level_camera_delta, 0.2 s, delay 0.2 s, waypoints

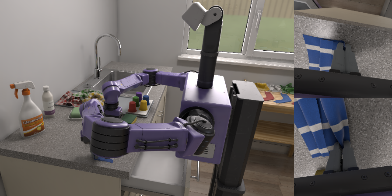R -151 630 1009, 0 100 0, -97 0 23, 8. L -191 631 807, 2 100 -1, -97 3 23, 4. Base. Camera 1555, 2 41 91, 100 -4 0

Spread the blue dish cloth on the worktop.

R508485499500500500497 L508486498500500500496 B500500500
